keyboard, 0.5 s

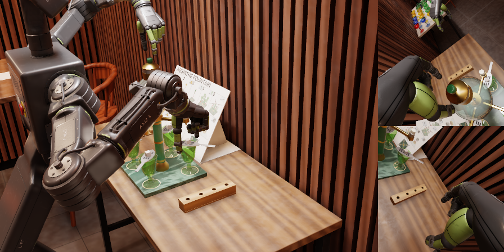R -38 530 1024, 0 100 2, 52 -2 86, 50, tips 15 3 124, 15 91 125, 6 43 74, -10 40 66, -21 39 59. L -158 386 1422, 0 100 0, -48 0 88, 38, tips 15 -11 125, 15 -84 126, 6 -44 67, -10 -42 59, -22 -40 54. Base. Camera 858, -3 43 90, 100 7 0

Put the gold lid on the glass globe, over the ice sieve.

R> x1 L> d6 r63 w80 z16 thumb 0 1 0 index 0 -2 0 middle 0 0 5 ring 0 0 3 little 0 1 3
